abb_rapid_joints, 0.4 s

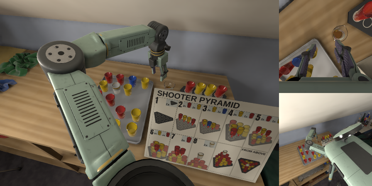R joints -54 109 94 94 73 73 -5, 801 30 125, 17 -12 -98, -55 -83 0, 57. Torso joints 617. Base. Head 12 48. Camera 233 17 585, 66 14 -74, 21 -98 0
MoveAbsJ [-53.8,108.6,94.3,93.8,72.6,72.8,-4.9], vmax, fine, tool0;
g_MoveTo 57.0;
Set_torso [617.5];
Set_base [0.0,0.0,0.0];
Set_head [12.0,47.9];

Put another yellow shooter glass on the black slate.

MoveAbsJ [-58.0,107.8,95.4,90.1,72.2,75.0,0.3], vmax, fine, tool0;
Set_base [-0.1,0.1,0.0];
